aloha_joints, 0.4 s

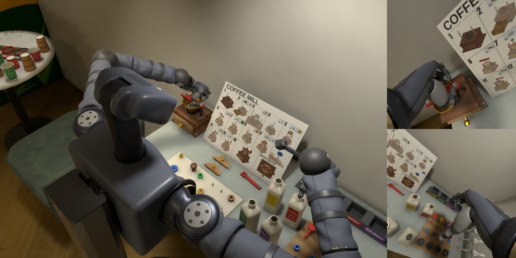R joints 105 85 -87 131 -104 77 -133, 441 -329 1140, 0 0 -100, 100 0 0, 96, tips 15 -12 123, 21 106 124, 4 106 125, -13 107 122, -28 104 102. L joints 100 52 -123 89 65 -37 54, 640 317 959, 1 -1 -100, -100 1 -1, 13, tips 17 -27 106, 17 -67 108, 6 -44 74, -10 -39 65, -22 -39 58. Torso joints 748. Base. Camera -221 -497 1939, 51 51 -70, 70 -71 -1
[1.754, 0.905, -2.145, 1.550, 1.129, -0.648, 0.949, 0.14, 0.017, -0.027, 0.106, 0.017, -0.067, 0.108, 0.006, -0.044, 0.074, -0.010, -0.039, 0.065, -0.022, -0.039, 0.058, 1.834, 1.483, -1.518, 2.280, -1.813, 1.346, -2.317, 1.00, 0.015, -0.012, 0.123, 0.021, 0.106, 0.124, 0.004, 0.106, 0.125, -0.013, 0.107, 0.122, -0.028, 0.104, 0.102, 0.748, 0.000, 0.000, 0.000]

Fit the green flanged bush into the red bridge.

[1.812, 0.913, -2.156, 1.567, 1.184, -0.677, 0.910, 0.14, 0.017, -0.027, 0.106, 0.017, -0.066, 0.108, 0.006, -0.044, 0.074, -0.010, -0.040, 0.066, -0.021, -0.039, 0.059, 1.834, 1.482, -1.518, 2.280, -1.813, 1.346, -2.317, 1.00, 0.015, -0.012, 0.123, 0.021, 0.106, 0.124, 0.004, 0.106, 0.125, -0.013, 0.107, 0.122, -0.028, 0.104, 0.102, 0.748, 0.000, 0.000, 0.000]
